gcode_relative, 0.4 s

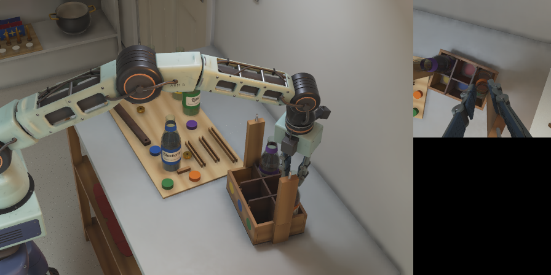R 697 -179 199, 9 7 -99, 51 -86 -1, 27. Base. Camera 35 -1055 1309, 32 66 -68, 91 -41 3

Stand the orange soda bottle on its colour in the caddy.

G91 G1 X0.1 Y0.0 Z-1.0 A0.0 B0.0 C0.0 S44.6
